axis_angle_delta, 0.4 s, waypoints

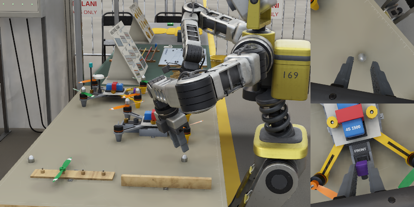R 300 -72 84, 18 3 -98, 17 -99 0, 21. L 246 205 56, -26 -27 -93, -71 71 0, 34. Base. Camera -35 1641 619, 23 -93 -28, -97 -25 0

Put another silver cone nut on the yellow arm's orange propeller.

right position: 0.2 0.0 -1.6; rotation: -0.15 0.99 -0.03 0.5; gripper: 0.0
left position: -0.6 -0.7 -2.2
base: 0.0 0.0 0.0
